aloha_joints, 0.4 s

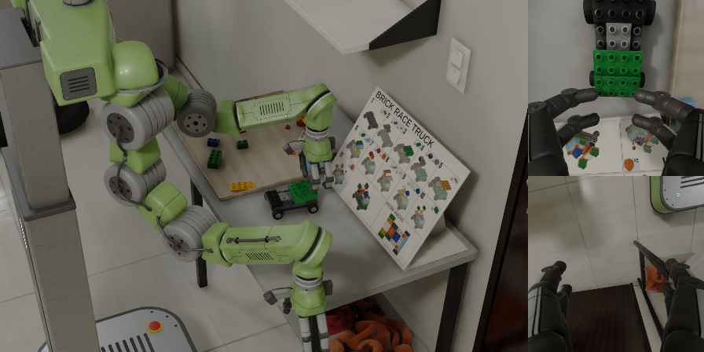R joints 55 -9 51 75 110 160 -28, 311 -529 101, 0 0 -100, 14 99 0, 126, tips 18 -74 147, 18 74 147, -18 74 147, -18 -74 147. L joints -25 40 3 61 134 130 59, 583 -40 70, 0 -2 -100, 15 99 -2, 41, tips 18 28 131, 18 -29 131, -18 -29 131, -18 29 131. Torso joints 648. Base. Camera -258 -1593 1439, 32 73 -61, 91 -41 0
[-0.432, 0.695, 0.045, 1.071, 2.341, 2.268, 1.036, 0.32, 0.018, 0.028, 0.131, 0.018, -0.029, 0.131, -0.018, -0.029, 0.131, -0.018, 0.029, 0.131, 0.965, -0.152, 0.891, 1.302, 1.915, 2.788, -0.484, 1.00, 0.018, -0.074, 0.147, 0.018, 0.074, 0.147, -0.018, 0.074, 0.147, -0.018, -0.074, 0.147, 0.648, 0.000, 0.000, 0.000]

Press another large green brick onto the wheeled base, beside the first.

[-0.434, 0.693, 0.039, 1.069, 2.348, 2.252, 1.047, 0.26, 0.018, 0.029, 0.131, 0.018, -0.026, 0.131, -0.018, -0.026, 0.131, -0.018, 0.026, 0.131, 0.965, -0.152, 0.891, 1.302, 1.915, 2.788, -0.484, 1.00, 0.018, -0.074, 0.147, 0.018, 0.074, 0.147, -0.018, 0.074, 0.147, -0.018, -0.074, 0.147, 0.648, 0.000, 0.000, 0.000]
